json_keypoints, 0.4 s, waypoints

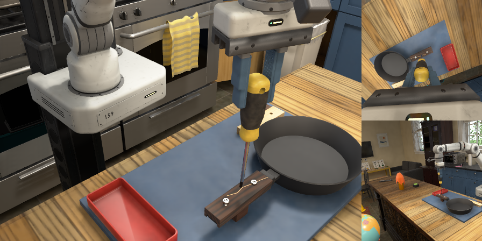R 679 -140 258, 0 0 -100, -43 -91 0, 31. Camera 896 -503 508, -57 59 -58, 72 70 0
{"arm": {"points": [678.7, -139.1, 377.6, 689.9, -116.3, 257.5, 668.1, -162.7, 257.6]}}

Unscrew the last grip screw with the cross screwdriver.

{"arm": {"points": [679.1, -125.3, 377.3, 699.7, -121.5, 257.3, 658.7, -130.3, 257.3]}}
